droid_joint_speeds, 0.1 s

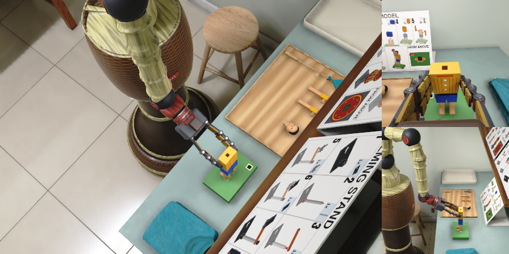R joints 18 12 67 99 -32 -58 1, 577 -48 195, 84 20 -51, 23 -97 0, 57. Torso joints 381. Base. Camera 1010 -303 1541, -39 16 -91, 59 80 -12

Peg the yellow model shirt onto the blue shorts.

[0.00, 0.03, 0.02, -0.02, 0.01, -0.02, -0.01, 0.64, 0.000, 0.000, 0.000, 0.00]
